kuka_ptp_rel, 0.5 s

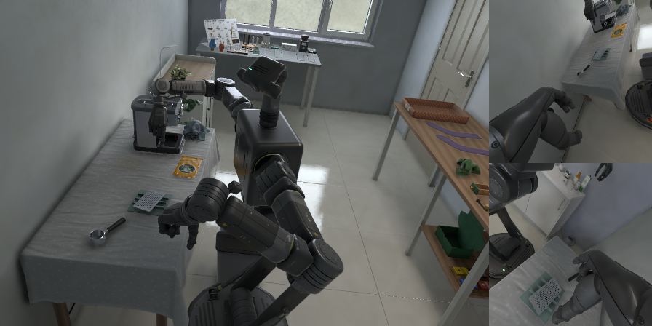R joints 55 86 -50 104 123 -81 -68, 339 -373 1082, 0 0 -100, 10 100 1, 72, tips 15 -13 123, 15 106 124, 6 43 75, -10 40 66, -21 39 59. L joints 131 95 -98 111 120 -90 -30, 302 394 1215, 0 0 -100, -57 82 0, 45, tips 15 -17 124, 24 -76 125, 6 -77 126, -10 -40 66, -21 -39 60. Torso joints 376. Base. Camera 350 1093 1887, -22 -82 -53, -98 20 10

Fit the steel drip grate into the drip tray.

R: PTP_REL {A1 -3.39, A2 -13.12, A3 -3.24, A4 -10.69, A5 -7.09, A6 -7.37, A7 -19.13}
R: GRIP(72.1)
L: GRIP(45.3)
